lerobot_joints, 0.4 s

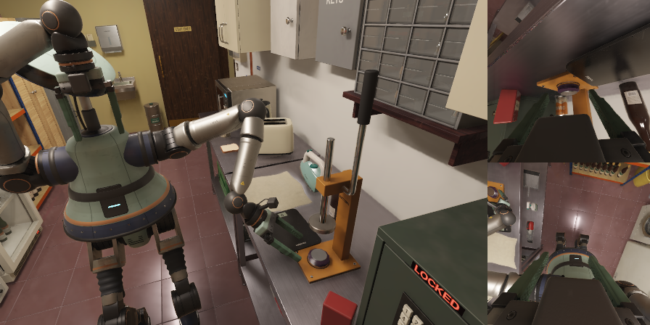R joints 158 -7 -107 55 -20 111 -115, 279 53 452, 0 0 -100, 0 -100 0, 80. L joints -44 125 9 120 38 -70 -45, 438 496 55, 45 65 -61, -83 56 -1, 80. Torso joints 246. Camera 946 169 668, -83 29 -48, 35 93 -6
{"right_j1.pos": 158.4, "right_j2.pos": -6.8, "right_j3.pos": -107.2, "right_j4.pos": 54.7, "right_j5.pos": -19.9, "right_j6.pos": 111.0, "right_j7.pos": -115.4, "right_grip.pos": 100, "left_j1.pos": -44.5, "left_j2.pos": 124.8, "left_j3.pos": 8.5, "left_j4.pos": 120.2, "left_j5.pos": 37.9, "left_j6.pos": -70.0, "left_j7.pos": -45.4, "left_grip.pos": 100, "t1.pos": 246.0}

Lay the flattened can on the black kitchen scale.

{"right_j1.pos": 158.4, "right_j2.pos": -6.8, "right_j3.pos": -107.2, "right_j4.pos": 54.7, "right_j5.pos": -19.9, "right_j6.pos": 111.0, "right_j7.pos": -115.4, "right_grip.pos": 100, "left_j1.pos": -50.9, "left_j2.pos": 124.5, "left_j3.pos": 9.3, "left_j4.pos": 108.2, "left_j5.pos": 36.1, "left_j6.pos": -60.7, "left_j7.pos": -47.9, "left_grip.pos": 94, "t1.pos": 246.0}
